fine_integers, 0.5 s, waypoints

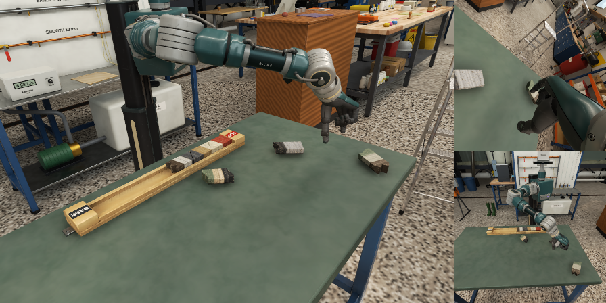R 658 -275 122, 10 -8 -99, 57 82 -1, 49, tips 15 3 124, 15 90 125, 6 44 74, -10 40 66, -22 39 59. Base. Camera 558 -1086 504, -22 84 -49, 97 24 -3
65787,-27535,12237,9014,28779,-749,4893,1468,309,12421,1503,9013,12511,610,4392,7387,-1026,4011,6581,-2165,3893,5948,0,0,0

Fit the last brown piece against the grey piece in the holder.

77314,-25367,9169,14534,23915,-2892,4937,1465,316,12424,1518,9006,12490,611,4393,7398,-1031,4007,6573,-2115,3944,5914,5,1,0
